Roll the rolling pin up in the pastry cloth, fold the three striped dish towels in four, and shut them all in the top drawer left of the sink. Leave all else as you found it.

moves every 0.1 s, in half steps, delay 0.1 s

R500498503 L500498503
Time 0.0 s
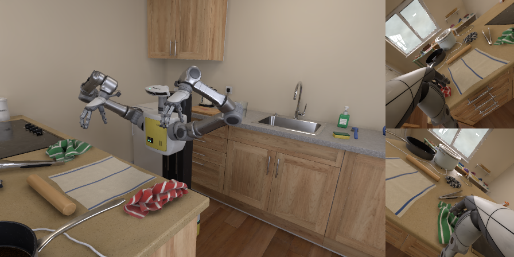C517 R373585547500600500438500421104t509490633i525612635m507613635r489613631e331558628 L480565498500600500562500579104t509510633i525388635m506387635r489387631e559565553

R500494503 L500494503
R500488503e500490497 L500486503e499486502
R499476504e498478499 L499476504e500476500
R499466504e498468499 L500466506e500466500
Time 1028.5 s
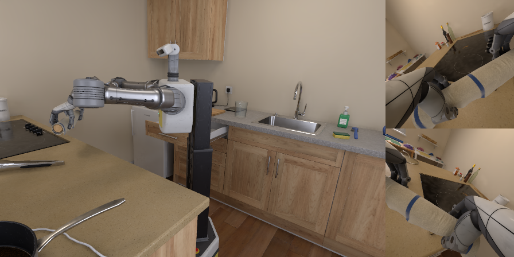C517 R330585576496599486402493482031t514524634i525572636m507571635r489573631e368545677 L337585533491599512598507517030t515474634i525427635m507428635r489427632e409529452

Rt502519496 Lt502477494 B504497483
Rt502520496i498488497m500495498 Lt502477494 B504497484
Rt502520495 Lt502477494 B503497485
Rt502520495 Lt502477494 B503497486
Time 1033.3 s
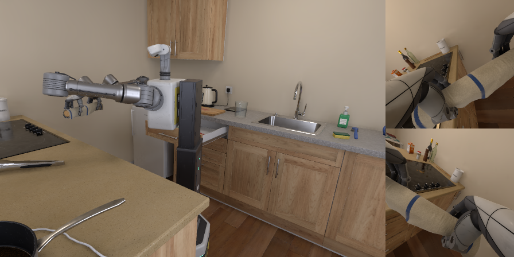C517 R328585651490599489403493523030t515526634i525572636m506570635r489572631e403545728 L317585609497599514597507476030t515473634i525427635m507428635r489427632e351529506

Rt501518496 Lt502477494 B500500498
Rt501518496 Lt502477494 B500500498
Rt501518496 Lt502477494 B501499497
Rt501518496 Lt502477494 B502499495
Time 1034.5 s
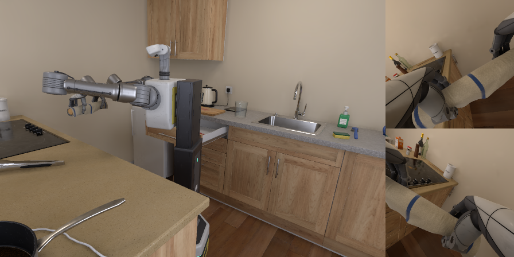C517 R331585665490599490405493531030t515526634i525572636m506570635r489572631e412545736 L317585623498599514595507469030t515473634i525427635m507428635r489427632e342529518

Rt501517496 Lt502477494 B504497483
Rt501517496 Lt502477494 B504497483
Rt501518496 Lt502478494 B503497485
Rt501518496 Lt502478494 B503497486
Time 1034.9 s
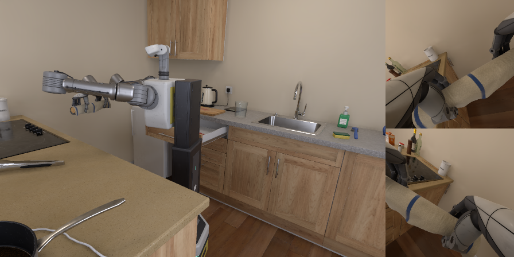C517 R333585674489599490407493536030t515526633i525572636m506570635r489572631e418545741 L317585633499599514593507464030t515473634i525427635m507428635r489427632e337529527

Rt501518496 Lt502478494 B503498488
Rt501518496 Lt502477494 B502498490
Rt501517496 Lt502477494 B501499493
Rt501517496 Lt502477494 B501499495
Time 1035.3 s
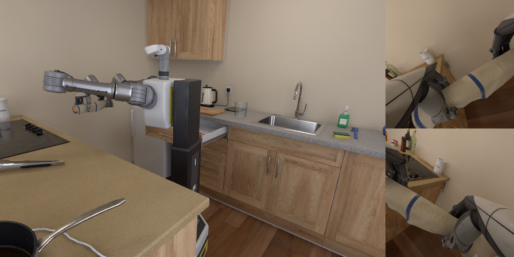C517 R335585680489599491408493539030t515526633i525572636m506570635r489572631e423545744 L318585640499599514592507461030t515473634i525427635m507428635r489427632e334529533

Rt501518496 Lt502477494
Rt501518496 Lt502477494 B501499498
Rt501518496 Lt502477494 B501499495
Rt501518496 Lt502477494 B502499491
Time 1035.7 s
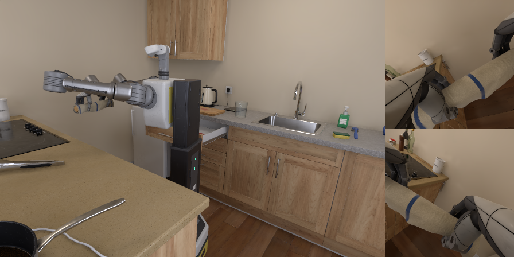C517 R336585682489599491409493540030t515526633i525572636m506570635r489572631e424545745 L318585642499599514591507460030t515473634i525427635m507428635r489427632e333529535

Rt501518496 Lt502477494 B503498487
Rt501517496 Lt502477494 B504497484
Rt501517496 Lt502477494 B504496480
Rt501517496 Lt502477494 B505496477
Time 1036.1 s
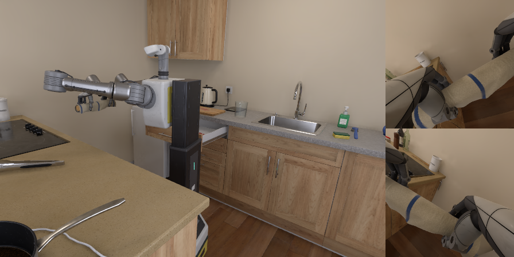C517 R338585688488599491410493543029t515526633i525572636m506570635r489572631e428545748 L319585649500599515590507456030t515473634i525427635m507428635r489427632e330529541

Rt501517496 Lt502477494 B506495475
Rt501518496 Lt502477494 B506495474
Rt501518496 Lt502477494 B506495473
Rt501517496 Lt502477494 B506495473
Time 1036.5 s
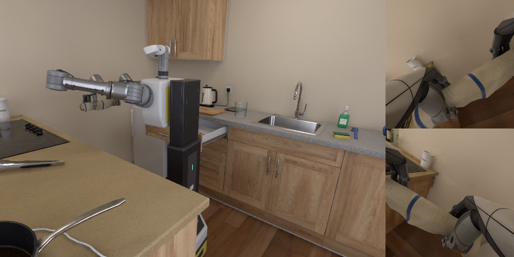C517 R344585700488599492413493550029t515526633i525572636m506570635r489572631e438545753 L322585663501599514586507450030t515473634i525427635m507428635r489427632e325529554

Rt501517496 Lt502477494 B506495473
Rt501517496 Lt502477494 B505495475
Rt501517496 Lt502477494 B505495477
Rt501517496 Lt502477494 B505496480
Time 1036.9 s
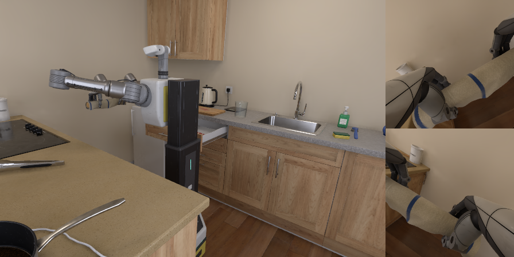C517 R351585713487599493418493556029t515526633i525572636m506570635r489572631e449545758 L326585677502599514582507443030t515473634i525427635m507428635r489427632e321529569

Rt501517496 Lt502477494 B504497483
Rt501517496 Lt502477494 B503498486
Rt501517496 Lt502477494 B502498490
Rt501517496 Lt502477494 B501499495
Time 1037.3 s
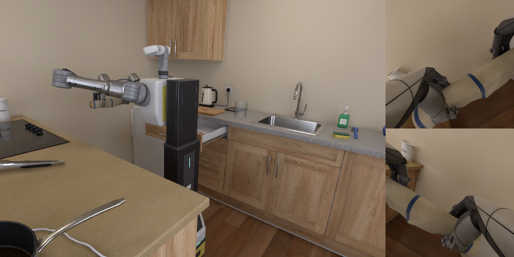C517 R356585721487599494421493561029t515526633i525572636m506570635r489572631e456545761 L329585687503599514579506439030t515473634i525427635m507428635r489427632e318529579

Rt501517496 Lt502477494
Rt501517496 Lt502478494
Rt501517496 Lt502478494
Rt501517496 Lt502477494
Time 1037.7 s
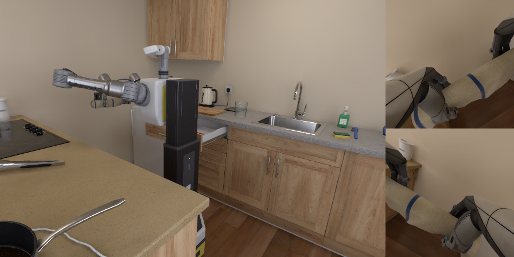C517 R357585723487599494421493561029t515526633i525572636m506570635r489572631e458545761 L330585688503599514578507438030t515473634i525427635m507428635r489427632e318529580

Rt501517496 Lt502477494
Rt501517496 Lt502477494
Rt501517496 Lt502477494
Rt501517496 Lt502477494
Rt501517496 Lt502477494
Rt501517496 Lt502477494
Rt501517496 Lt502477494
Rt501517496 Lt502477494 B500500498
Rt501517496 Lt502478494 B501501495
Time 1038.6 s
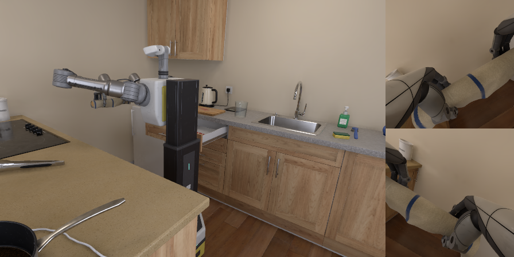C517 R357585723487599494421493561029t515526633i525572636m506570635r489572631e458545761 L330585688503599514579507438030t515473634i525427635m507428635r489427632e318529580

Rt501517496 Lt502478494 B501501493
Rt501517496 L501498498t502477494 B501502491
Rt501517496 Lt502477494 B502502489
Rt501517496 Lt502477494 B502502486
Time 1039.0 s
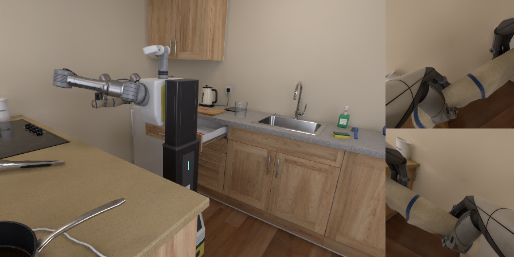C517 R359585725487599494423493563029t515526633i525572636m506570635r489572631e460545761 L331585691503599514577507437030t515473634i525427635m507428635r489427632e317529583

Rt501517496 Lt502477494 B502502485
Rt501517497 Lt502477494 B502503484
Rt501517497 Lt502477494 B502503484
Rt501517496 Lt502477494 B502503483
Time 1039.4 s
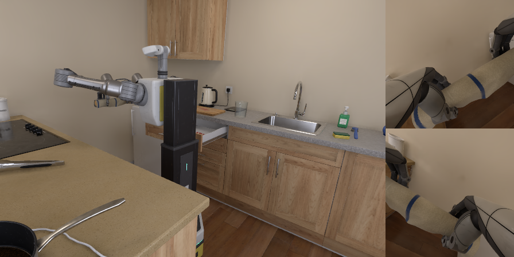C517 R363585729486599495426493567029t515526634i525572636m506570635r489572631e465545761 L333585697504599514574507433030t515473634i525427635m507428635r489427632e314529589

Rt501517496 Lt502477494 B503503483
Rt501516497m500496499 Lt502477494 B503503483
Rt501515497i499490498 Lt502478494 B502503484
Rt501515497 Lt502478494 B502503484
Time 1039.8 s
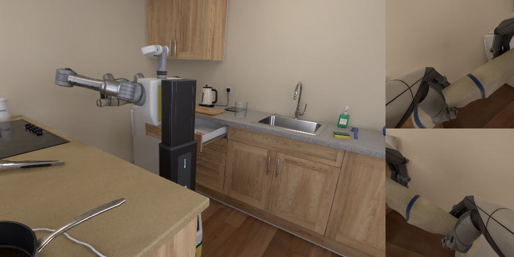C517 R368585734486599496429493570029t515526634i525572636m506570635r489572631e471545761 L336585703505599514571507430030t515473634i525427635m507428635r489427632e312529597

Rt501514497r500499500 Lt502477494 B502502486
Rt501513498i499491498 Lt502477494 B502502488
Rt501512498m500497499 Lt502477494 B501502489
Rt501511498i499492498 Lt502477494 B501502491
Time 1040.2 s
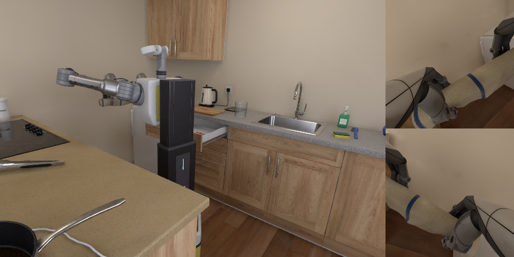C517 R372585738486599496432493573030t514525634i525572636m506570635r489572631e476545760 L339585708505599514568507427030t515473634i525427635m507428635r489427632e310529603

Rt501510498i499493498 Lt502477494 B501501494
Rt501509498m500498499 Lt502477494 B500500497
Rt501508499 Lt502477494
Rt501510498m500497499 Lt502477494 B500501498
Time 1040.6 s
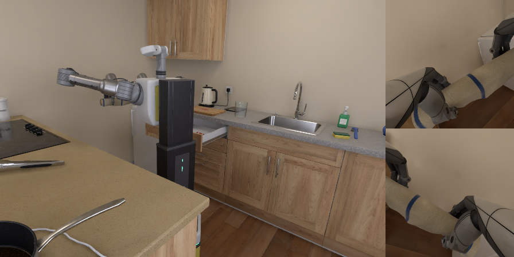C517 R373585739486599496433493574030t514525634i525572636m506570635r489572631e479545760 L340585710505599513567506426030t515473634i525427635m507428635r489427632e310529606

Rt501514497i499491498m500496499r500498500 Lt502478494 B501501496
Rt501516497i499490498 Lt502478494 B501501494
Rt501515497 Lt502477494 B501501492
Rt501514498r500497499 Lt502477494 B502502489
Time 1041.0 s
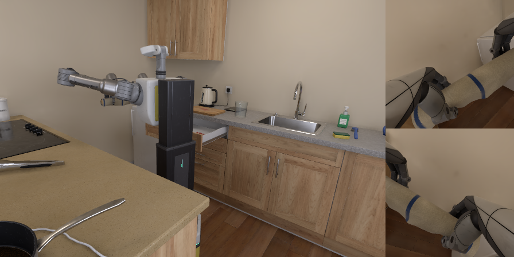C517 R374585740486599497434493575030t514525634i525572636m506570635r489572632e480545759 L341585711506599513566507425030t515473634i525427635m507428635r489427632e309529607

Rt501513498i499491498 Lt502477494 B502502487
Rt501511498i499492498m500497499r500498499 Lt502477494 B502503486
Rt501510498i499493498 Lt502477494 B502503485
Rt501508499i499494499m500498500r500499500 Lt502477494 B502503483
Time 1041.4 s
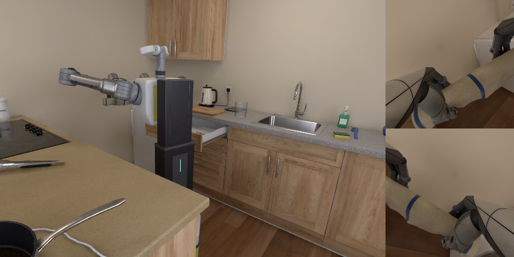C517 R378585743486599497437493578030t514525634i525572636m506570635r489571631e484545759 L344585716506599513563507422030t515473634i525427635m507428635r489427632e308529613

Rt501508499 Lt502477494 B502503483
Rt501508499m500498499 Lt502477494 B503503483
Rt501507499i500495499 Lt502478494 B503503483
Rt501506499m500499499 Lt502478494 B502503483
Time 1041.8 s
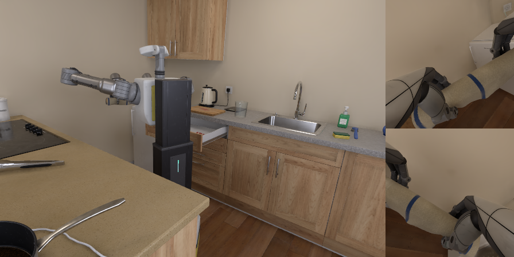C517 R384585747485599498441493581031t514524634i525572636m506570635r489571632e490545757 L348585722507599513558507419030t515473634i525427635m507428635r489427632e307529620

Rt501505500i500496499 Lt502477494 B502502484
Rm500499500 Lt502477494 B502502486
Lt502477494 B502502487
Rt501505499 Lt502477494 B501502489
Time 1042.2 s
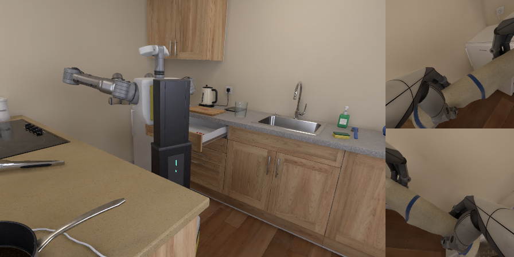C517 R389585751485599498445493583032t514523635i525572636m506570635r489571632e496545756 L352585727507599512555507417030t515473634i525427635m507428635r489427632e306529628

Lt502477494 B501502491
Lt502477494 B501501493
Lt502477494
Lt502477494 B500500498
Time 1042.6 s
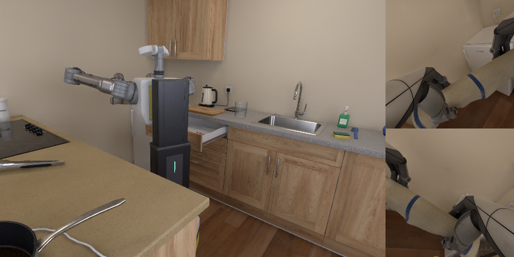C517 R392585752485599499447493585032t514523634i525572636m506570636r489571632e499545754 L354585729508599512553507415030t515473634i525427635m507428635r489427632e306529632

Lt502477494
Lt502477494 B500501497
Lt502478494 B501502495
Lt502478494 B501502492
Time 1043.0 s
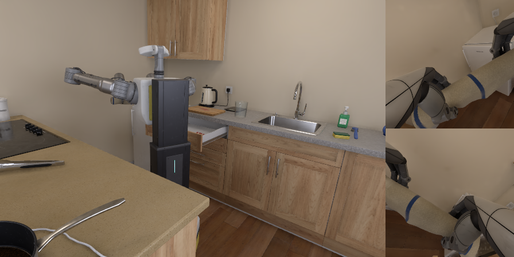C517 R393585753485599499448493585032t514523634i525572636m506570636r489571632e500545754 L355585730508599512552507415030t515473634i525427635m507428635r489427632e306529633

Lt502477494 B502502490
Lt502477494 B502502488
Lt502477494 B502502486
Lt502477494 B502502485
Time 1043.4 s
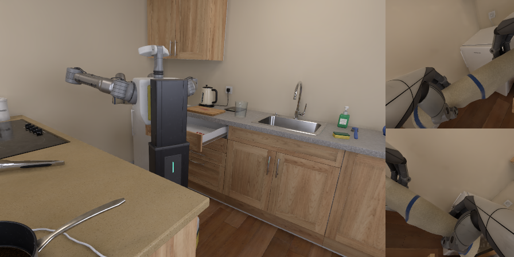C517 R396585755485599499450493587032t514523634i525572636m506570636r489571632e503545753 L358585733508599512549506413030t515473634i525427635m507428635r489427632e306529637

Lt502477494 B502503484
Lt502477494 B502503483
Lt502477494 B502503483
Lt502477494 B502503483
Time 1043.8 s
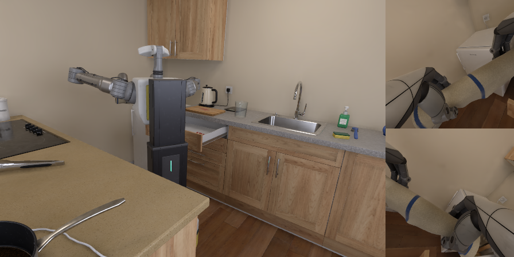C517 R402585758485599500455493589032t514523634i525572636m506570636r489571632e509545751 L362585738509599512545507411030t515473634i525427635m507428635r489427632e306529644

Lt502478494 B503503483
Lt502478494 B503503484
Lt502477494 B502502485
Lt502477494 B502502485
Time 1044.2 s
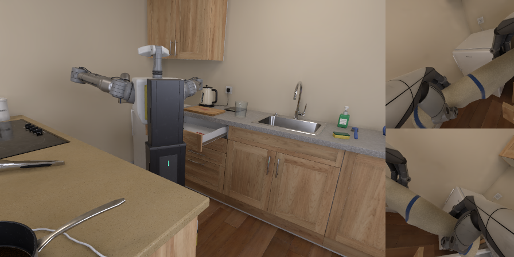C517 R407585760485599501459493591032t514523634i525572636m506570636r489571632e514545748 L367585743509599511541506409030t515473634i525427635m507428635r489427632e306529652

Lt502477494 B502502487
Lt502477494 B501502489
Lt502477494 B501502491
Lt502477494 B501502493
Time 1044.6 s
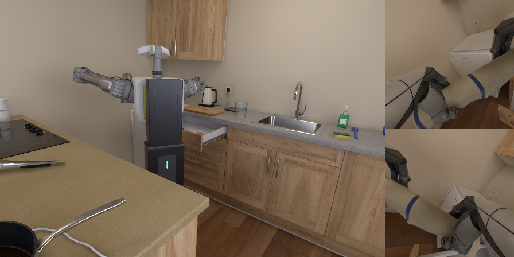C517 R412585762485599501462493592032t514523634i525572636m506570636r489571632e518545746 L371585746510599511537507407030t515473634i525427635m507428635r489427632e307529658

Lt502477494 B501501495
Lt502477494
Lt502477494
Lt502478494 B500500498
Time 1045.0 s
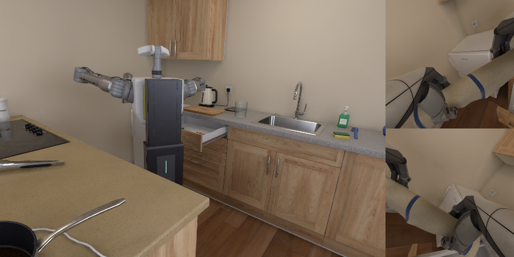C517 R413585763485599502464493593032t514523634i525572636m506570636r489571632e520545745 L372585747510599511536507407030t515473634i525427635m507428635r489427632e307529660

Lt502478494 B500501495
Lt502477494 B501501493
Lt502477494 B501502491
Lt502477494 B502502489
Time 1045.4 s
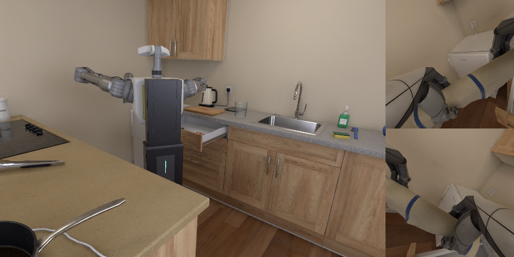C517 R416585763486599502465493593032t514523634i525572636m506570636r489571632e521545744 L374585748510599511535507406030t515473634i525427635m507428635r489427632e308529662

Lt502477494 B502502487
Lt502477494 B502502485
Lt502477494 B502503484
Lt502477494 B502503483
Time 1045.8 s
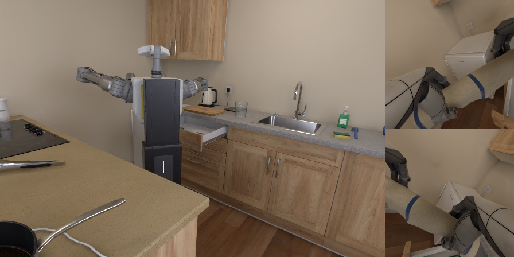C517 R421585765486599502469493595032t514523634i525572636m506570636r489571632e525545742 L379585752510599510531506405030t515473634i525427635m507428635r489427632e309529668

Lt502477494 B502503483
Lt502477494 B502503483
Rt501506499 Lt502478494 B503503483
Lt502478494 B503503483
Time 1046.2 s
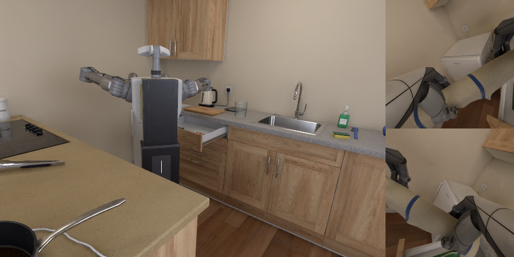C517 R427585767486599503474493596032t514523634i525572636m506570636r489571632e530545738 L385585755511599510526507404030t515473634i525427635m507428635r489427632e310529675

Lt502477494 B502503484
Rt501507499i499495499m500498499 Lt502477494 B502503485
R501496496 Lt502477494 B502502487
Rt501508499 Lt502477494 B502502489
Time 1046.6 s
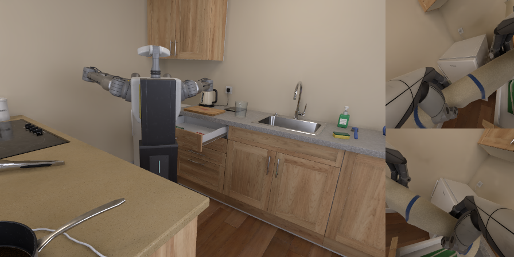C517 R433585768486599504478493597031t514524634i525572636m506570635r489571632e535545735 L390585759511599509521507402030t515473634i525427635m507428635r489427632e312529683

Rt501508499 Lt502477494 B501502490
Rt501508499 Lt502477494 B501501492
Rt501508499 Lt502477494 B501501494
Rt501508499 Lt502478494
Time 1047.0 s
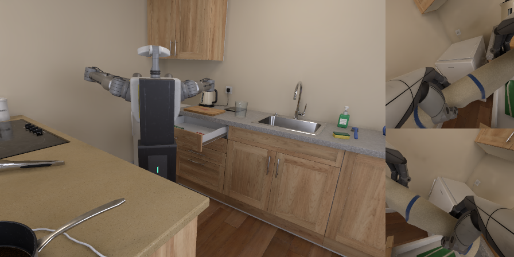C517 R436585769486599504481493598031t514524634i525572636m506570635r489571632e538545732 L393585761511599509519507402030t515473634i525427635m507428635r489427632e314529687

Rt501507499 Lt502478494
Lt502477494 B500500498
Lt502477494 B500500496
Lt502477494 B501501494
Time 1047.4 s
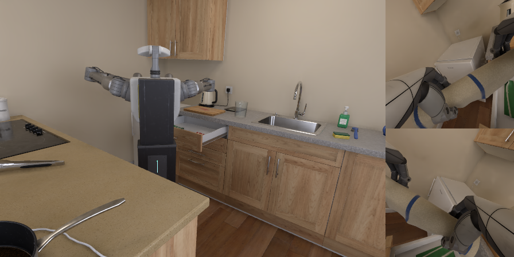C517 R437585769486599504482493598031t514524634i525572636m506570635r489571632e538545732 L394585761512599509518507402030t515473634i525427635m507428635r489427632e314529688

Lt502477494 B501502492
Lt502477494 B501502489
Lt502477494 B502502488
Lt502477494 B502502486
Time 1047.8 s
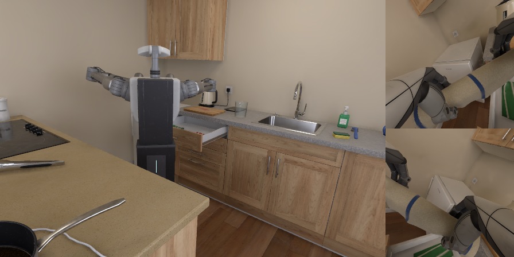C517 R441585769486599505484493599031t514524634i525572636m506570635r489571632e541545730 L397585763512599508515507401030t515473634i525427635m507428635r489427632e315529692

Lt502478494 B502503485
Lt502478494 B502503484
Lt502477494 B502503483
Lt502477494 B502503483
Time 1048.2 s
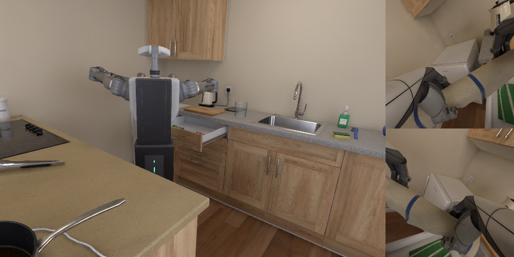C517 R447585770486599505489493599031t514524634i525572636m506570635r489571632e544545726 L403585766512599508511507401030t515473634i525427635m507428635r489427632e317529698

Lt502477494 B503503483
Lt502477494 B503503483
Lt502477494 B502503483
Lt502477494 B502502484
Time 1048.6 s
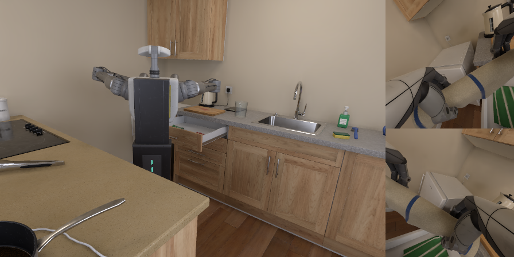C517 R454585771487599506494493600031t514524634i525572636m506570635r489571632e549545722 L410585768512599507506507400030t515473634i525427635m507428635r489427632e321529705

Lt502477494 B502502486
Lt502478494 B502502488
Lt502478494 B501502489
Lt502477494 B501502491
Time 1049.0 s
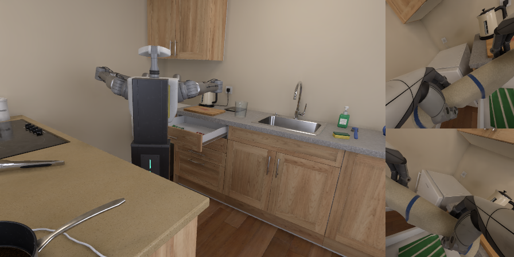C517 R459585771487599506498493600031t514524634i525572636m506570635r489571632e552545718 L415585770513599507502507400030t515473634i525427635m507428635r489427632e324529711

Lt502477494 B501501493
Lt502477494 B501501496
Lt502477494
Lt502477494 B500500499
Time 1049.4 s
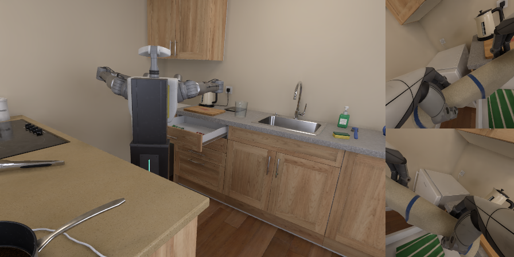C517 R461585771487599507500493600031t514524634i525572636m506570635r489571632e554545716 L417585771513599506500507400030t515473634i525427635m507428635r489427632e325529714

Lt502477494 B500500497
Lt502477494 B501501495
Lt502478494 B501501492
Lt502478494 B501502490
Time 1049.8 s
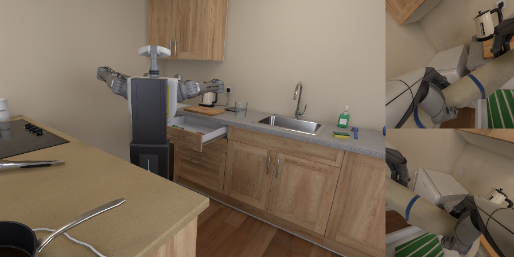C517 R463585770487599507501493600031t514524634i525572636m506570635r489571632e554545715 L419585771513599506499507400030t515473634i525427635m507428635r489427632e326529715

Lt502477494 B502502489
Lt502477494 B502502487
Lt502477494 B502503485
Lt502477494 B502503484
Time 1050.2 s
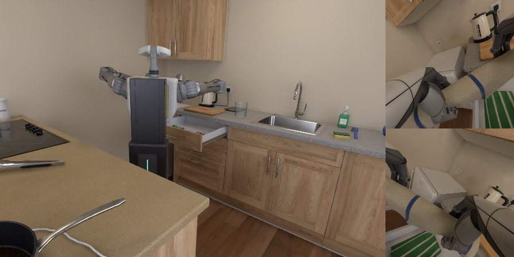C517 R467585770487599507504493600031t514524634i525572636m506570635r489571632e557545712 L424585773513599506495507400030t515473634i525427635m507428635r489427632e328529719

Lt502478494 B502503484
Lt502478494 B502503483
Lt502477494 B503503482
Lt502477494 B503503483
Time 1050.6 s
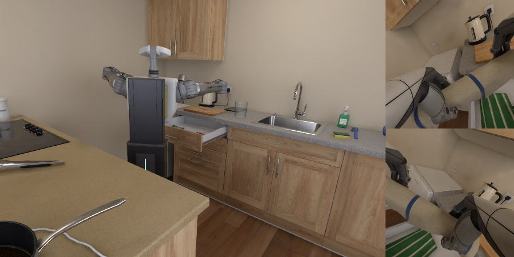C517 R474585770488599508509493599031t514524634i525572636m506570635r489571632e560545707 L430585774513599505490507401030t515473634i525427635m507428635r489427632e332529725

Lt502477494 B502503484
Lt502477494 B502503484
Lt502477494 B502502485
Lt502477494 B502502487
